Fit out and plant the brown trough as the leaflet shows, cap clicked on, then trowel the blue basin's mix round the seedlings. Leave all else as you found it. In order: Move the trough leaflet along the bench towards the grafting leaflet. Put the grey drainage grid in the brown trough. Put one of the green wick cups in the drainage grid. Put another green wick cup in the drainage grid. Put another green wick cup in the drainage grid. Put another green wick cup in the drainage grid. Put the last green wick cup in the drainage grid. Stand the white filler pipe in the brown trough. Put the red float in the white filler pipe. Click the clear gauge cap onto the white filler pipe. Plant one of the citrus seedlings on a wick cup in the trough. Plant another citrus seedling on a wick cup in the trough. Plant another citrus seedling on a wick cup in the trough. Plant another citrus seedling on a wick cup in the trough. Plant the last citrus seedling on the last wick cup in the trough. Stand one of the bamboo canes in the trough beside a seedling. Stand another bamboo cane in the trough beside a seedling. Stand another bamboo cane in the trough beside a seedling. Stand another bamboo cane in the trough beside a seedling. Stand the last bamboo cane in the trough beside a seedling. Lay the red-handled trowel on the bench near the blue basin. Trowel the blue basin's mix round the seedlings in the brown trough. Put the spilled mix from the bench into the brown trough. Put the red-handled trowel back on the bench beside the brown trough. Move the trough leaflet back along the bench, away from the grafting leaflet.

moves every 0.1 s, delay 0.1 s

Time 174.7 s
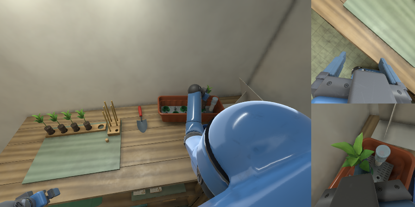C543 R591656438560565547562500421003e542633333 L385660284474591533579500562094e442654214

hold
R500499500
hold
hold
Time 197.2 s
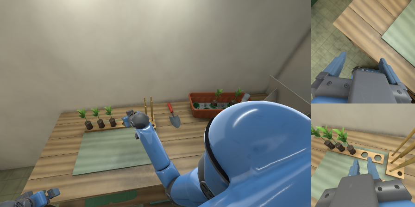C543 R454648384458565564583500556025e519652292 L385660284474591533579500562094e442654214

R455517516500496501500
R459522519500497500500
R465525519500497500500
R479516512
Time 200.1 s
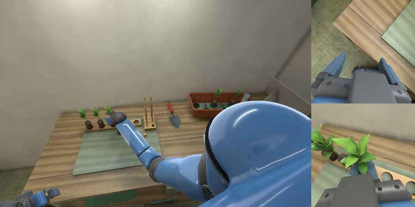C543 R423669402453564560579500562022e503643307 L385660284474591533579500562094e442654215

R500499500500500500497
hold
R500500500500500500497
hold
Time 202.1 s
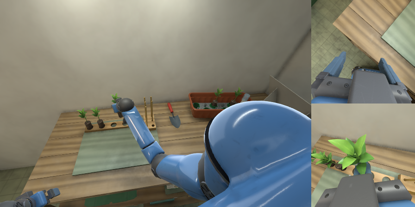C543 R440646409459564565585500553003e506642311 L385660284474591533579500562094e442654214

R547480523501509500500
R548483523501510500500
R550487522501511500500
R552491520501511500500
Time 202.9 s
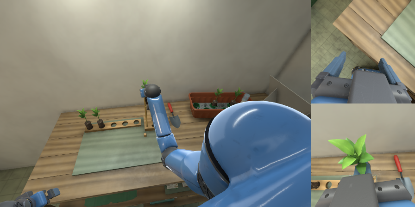C543 R486635426482563576597500523003e517642318 L385660284474591533579500562094e442654214

R556498496499514500500
R556499496499515499500
R557500499499515499500
R556500505500515500500
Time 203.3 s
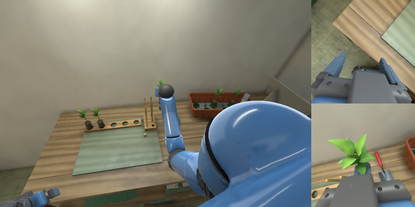C543 R511634425498564577600500502003e524644317 L385660284474591533579500562094e442654215

R556500511500515500500
R555500516500515500500
R554499518500515500500
R553499518501515500500
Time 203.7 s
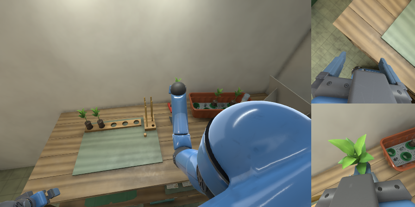C543 R536634430515564575598501480003e530642320 L385660284474591533579500562094e442654215

R553500518501515499500
R552504519500515499500
R550509520500514500500
R546519520500513500500
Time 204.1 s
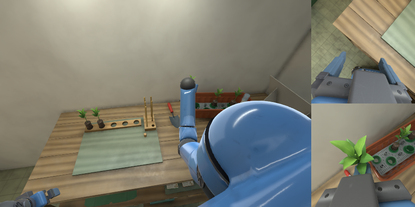C543 R560635438532564570591500458003e536637328 L385660284474591533579500562094e442654215

R541528519500512500500
R531538515500509500500
R520542510500506500500
R508528505
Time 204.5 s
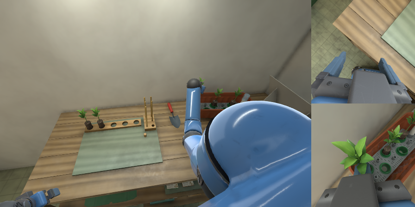C543 R579648446544565562582500442003e541632333 L385660284474591533579500562094e441654214

hold
R498500499
hold
hold
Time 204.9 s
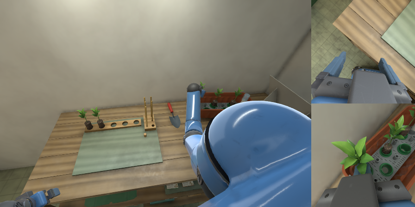C543 R581655447546564562580500440003e542632334 L385660284474591533579500562094e442654214

hold
R500503501501500500500
R500507500
R499511499501500500500
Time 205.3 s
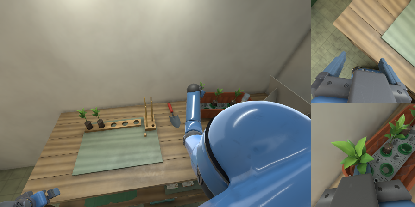C543 R581656448546564562580501440003e541632333 L385660284474591533579500562094e442654214

R499514500
R500515500
R500515500
R500516499
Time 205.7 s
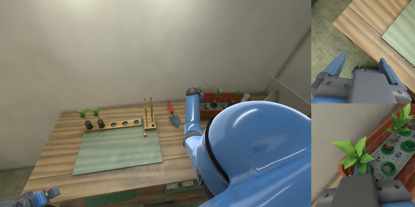C543 R581662448546563562580501440003e541633333 L385660284474591533579500562094e442654214

R500515499
R500508500
hold
hold
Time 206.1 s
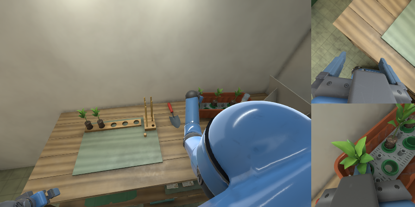C543 R581667448546563562580501440003e541633332 L385660284474591533579500562094e442654215

R500501500500500500519
hold
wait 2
R500500500
hold
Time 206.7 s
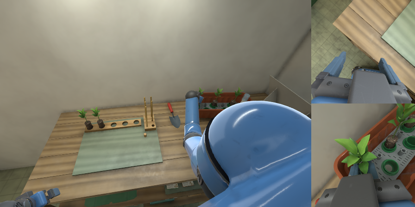C543 R581668448546563562580501440022e541633332 L385660284474591533579500562094e442654214

R496493494
R489484485
R482477478
R477474475500499500500
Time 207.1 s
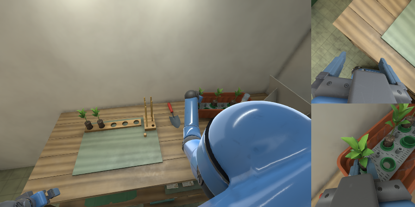C543 R577663443546563563580501440022e540636329 L385660284474591533579500562094e441654214

R470475475500497500500
R462477478500495500500
R457480481500492500500
R453482483499491500500
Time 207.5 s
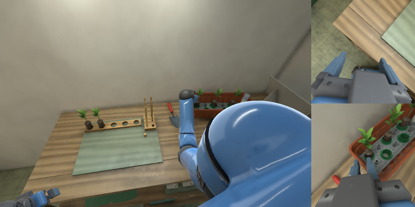C543 R563652433541563566584502445022e535642320 L385660284474591533579500562094e442654215

R452483484499490500503
R452482484500490500500
R452483483500490500500
R451483484500489500500
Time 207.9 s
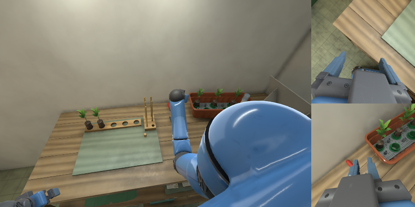C543 R541644426531563571591501459025e529645314 L385660284474591533579500562094e442654215

R450483484500488500500
R450483484500489500500
R450484483499489500500
R450485483499488500500
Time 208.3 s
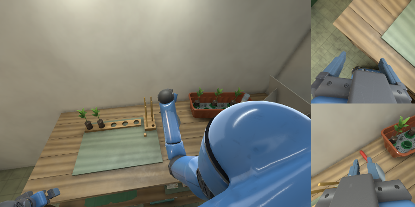C543 R519637418519563575597501475025e524646311 L385660284474591533579500562094e442654215

R450485483500487500500
R450486483500487500500
R450488484500488500500
R449491484500488500500
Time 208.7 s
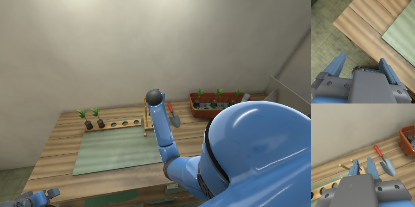C543 R497631411505564577600500494025e518646310 L385660284474591533579500562094e442654215

R448494485500487500500
R447498486499487500500
R447502488499487500500
R448506490500487501500
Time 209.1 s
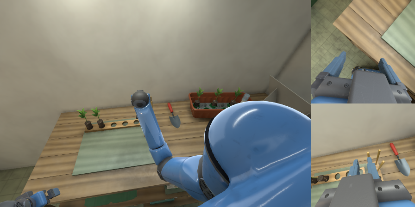C543 R474629404490564576599500513025e512645309 L385660284474591533579500562094e442654215

R448511491500487501500
R448514491500487500500
R449516491500488500500
R450519491500488500500
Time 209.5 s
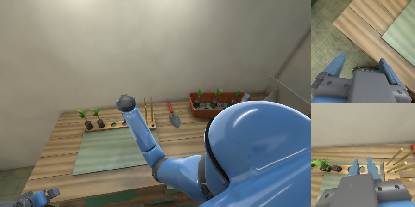C543 R450634400476564573595500532025e506644308 L385660284474591533579500562094e442654215

R452522491500487500500
R453523490500486500500
R454525488500485501500
R456528485500484501500
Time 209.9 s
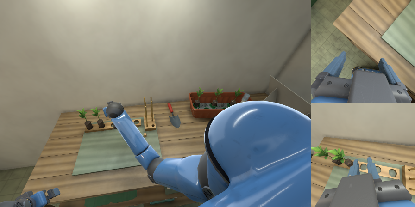C543 R428644396462564566586500550025e501643306 L385660284474591533579500562094e442654215

R460532488500485500500
R464536494500487500500
R475530498500491500500
R489514499
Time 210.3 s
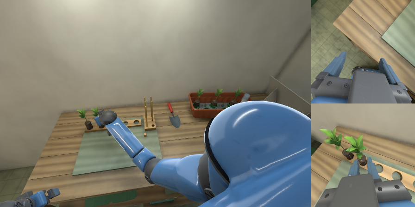C543 R411659392449565557574500567025e498642306 L385660284474591533579500562094e442654215

R499503500500499501500
hold
hold
R495505506
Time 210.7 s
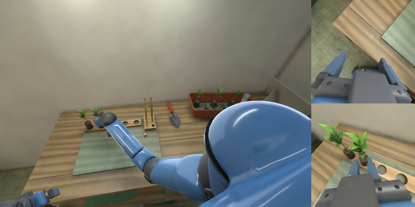C543 R410661392447564556573500568025e498642306 L385660284474591533579500562094e442654215

R489511512
R489513512
R491511510
R491510509
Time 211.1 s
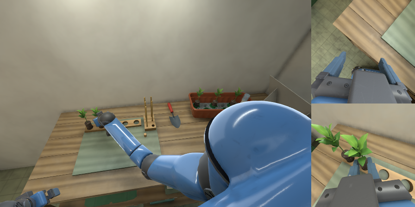C543 R406666396448564556573500568025e495639309 L385660284474591533579500562094e442654214

R492509509
R496506505
hold
hold
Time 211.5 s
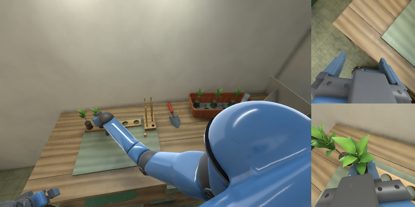C543 R403669399447564556573500568025e492636312 L385660284474591533579500562094e442654214

R500500499500500500497
hold
R500499500
hold
R500500500500500500497
R500500500
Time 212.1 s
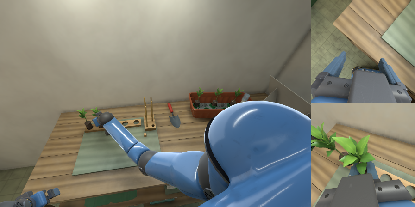C543 R403669399447564556573500568022e492636312 L385660284474591533579500562094e442654215

R500499500500500500497
hold
R500500500500500500497
hold
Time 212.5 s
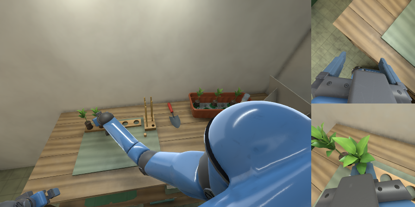C543 R403669399447564556573500568016e492636312 L385660284474591533579500562094e442654215

R500500500500500500497
hold
R501499499500500500497
hold
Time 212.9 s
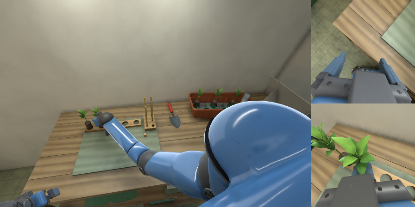C543 R403669399447564556573500568010e492636312 L385660284474591533579500562094e442654215

R500500500500500500497
hold
hold
R500488500500500500507
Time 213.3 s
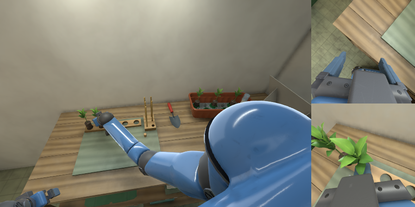C543 R403669399447564556573500568002e492636312 L385660284474591533579500562094e442654215

R502476500
R510471498500501500500
R521472496500502500500
R535478493500504500500
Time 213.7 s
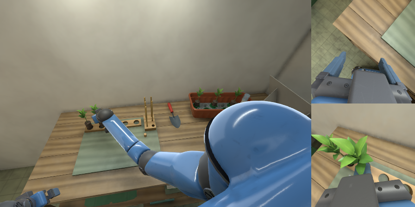C543 R405661399448564556573500568003e493637311 L385660284474591533579500562094e442654214

R547485491500506500500
R552489490500507500500
R552490490500507500500
R552492490500508500500
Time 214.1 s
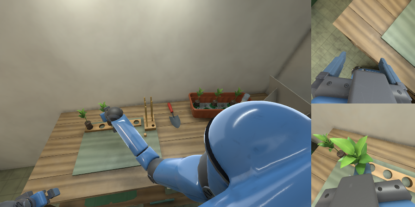C543 R424653395452564560578500562003e503644305 L385660284474591533579500562094e442654215

R553492491501508500500
R554492491501507500500
R554492491500508500500
R554493493500508500500
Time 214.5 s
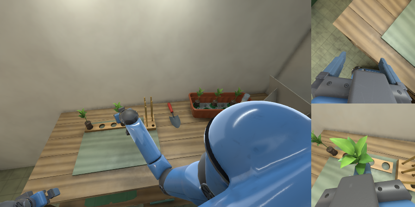C543 R447649390459564565585500553003e515650297 L385660284474591533579500562094e442654215

R554493494500508499500
R555493496500509499500
R555494498500509500500
R555495500500508500500
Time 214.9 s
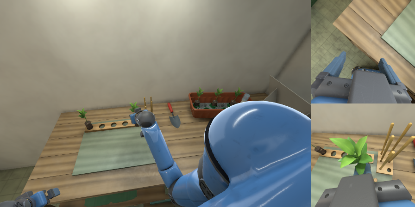C543 R471646387467564570591500542003e523653289 L385660284474591533579500562094e442654215

R556495502500509499500
R555494505500509499500
R554495507500509500500
R554496509500509500500
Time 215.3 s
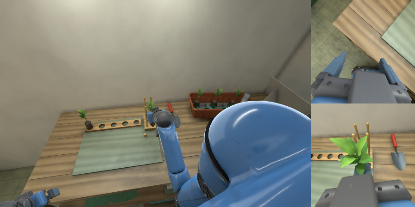C543 R495643388476564573595500531003e529654284 L385660284474591533579500562094e442654215

R555496510500510499500
R555495511500510499500
R554495512500509500500
R553496514500510500500
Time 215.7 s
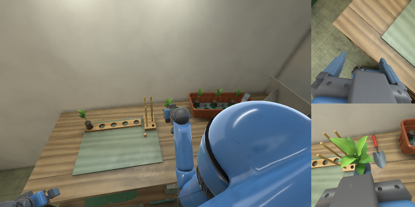C543 R519642392487564575599500517003e531654285 L385660284474591533579500562094e442654215

R553496514500510499500
R553495514500510499500
R553496514500510500500
R553496514500510500500
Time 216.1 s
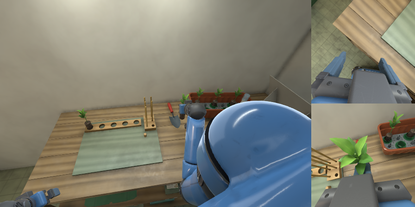C543 R543640398498564576600500503003e535653292 L385660284474591533579500562094e442654214

R553495514500510500500
R553495515500510499500
R553495515501510499500
R553496516501510500500
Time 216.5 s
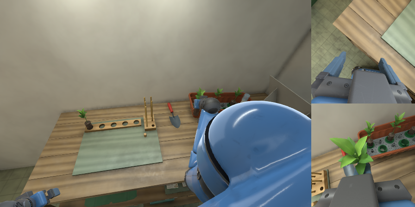C543 R567638404509565576599500488003e541650301 L385660284474591533579500562094e442654215

R552496516500510500500
R551495518500510499500
R550496520500510499500
R549499521500510500500
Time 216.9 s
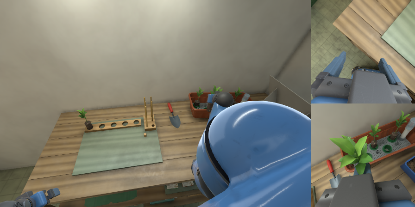C543 R590637412520564574596500473003e549645310 L385660284474591533579500562094e442654215

R548502523500509500500
R547506524500509500500
R546511525500509499500
R542517525501508499500
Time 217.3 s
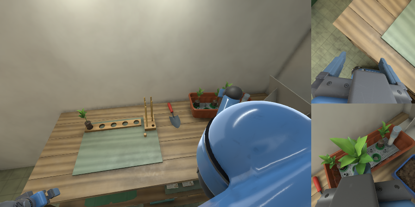C543 R612638422530565570592500460003e559637320 L385660284474591533579500562094e442654214

R539523524501508500500
R533532521500507500500
R524536516500505499500
R512523508
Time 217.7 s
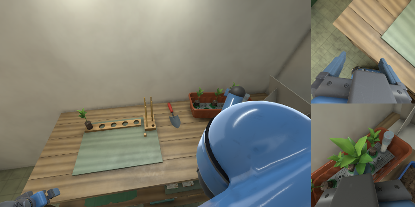C543 R630649432538565566586500450003e566629328 L385660284474591533579500562094e442654214

R502507503
R499500500
hold
hold
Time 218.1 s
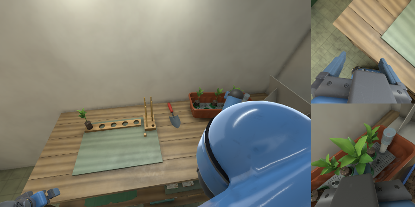C543 R633655434540564565585500448003e567627329 L385660284474591533579500562094e442654214

hold
R499506499501500503500
R499511497503500505500
R500514497
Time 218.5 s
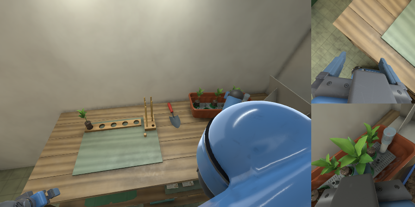C543 R633656434539565566585502448003e567627329 L385660284474591533579500562094e442654214

R500514499501500501500
R499515500
R500515500
R500515500
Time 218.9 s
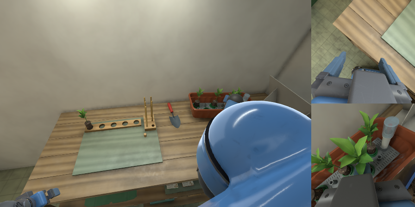C543 R633663434537564567585505448003e567628328 L385660284474591533579500562094e442654215

R500513499
R499508499
hold
R500500500
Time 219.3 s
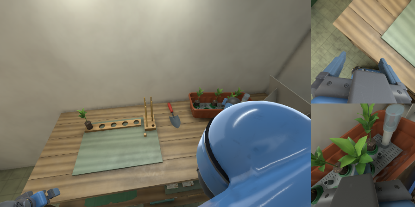C543 R633668434537564567585505448003e567628328 L385660284474591533579500562094e442654214

hold
R500500500500500500519
hold
hold
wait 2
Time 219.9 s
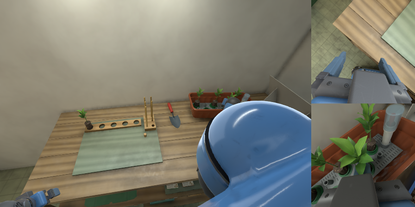C543 R633668434537564567585505448003e567628328 L385660284474591533579500562094e442654215

hold
R499498498
R494489489
R488480480
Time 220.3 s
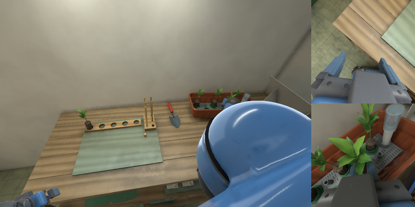C543 R633668433537564567585505448022e567629327 L385660284474591533579500562094e442654214

R480475475
R473474475500498500500
R463478480500496500500
R454483486500495500500
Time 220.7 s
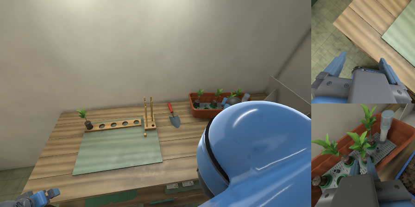C543 R624658423536564568586505449022e560638318 L385660284474591533579500562094e442654215

R449486491499494500500
R447487493499493500500
R446488494500493500500
R447488495500493500503
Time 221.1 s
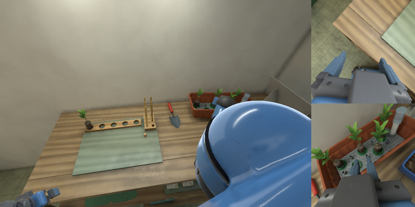C543 R603651418531564570590505456022e551644312 L385660284474591533579500562094e442654214

R447488496500493500500
R446489496500493500500
R446490496500493500500
R446489496500492500500
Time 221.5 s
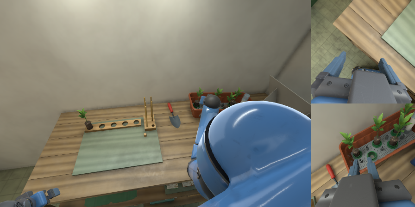C543 R579646416524564573594504466025e543648307 L385660284474591533579500562094e442654215

R446490496500492500500
R446490497500493500500
R446490497500493500500
R446490497499492500500
